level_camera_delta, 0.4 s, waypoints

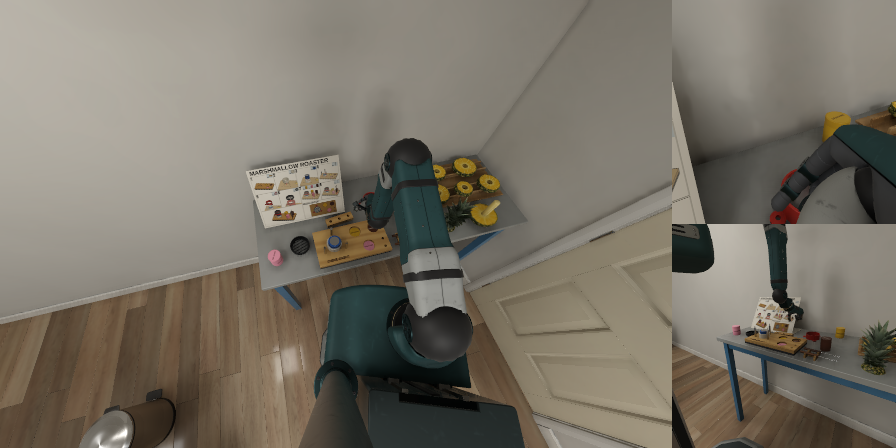R 108 878 597, -50 79 36, 58 0 82, 24, tips 15 14 124, 15 63 126, 6 43 74. Base. Camera 1871, 0 87 49, 100 0 0

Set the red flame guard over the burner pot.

R500500500500500500495t500500500i501489499m500501500
